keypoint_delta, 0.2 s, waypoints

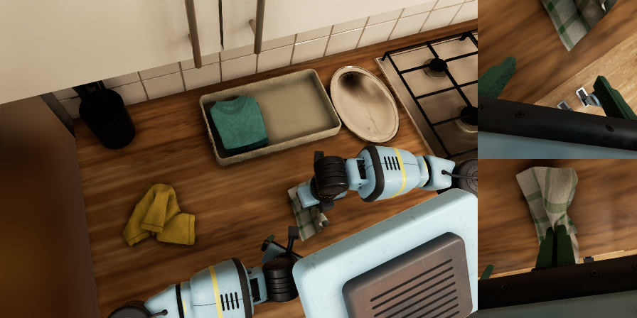R 209 964 310, 1 100 0, 96 -1 28, 3. L 143 980 191, 25 85 46, 88 0 -48, 110. Base. Camera 1944, 0 91 42, 100 -1 0

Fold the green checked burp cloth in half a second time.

R496506499499501499507500501 L500499500 B500500500
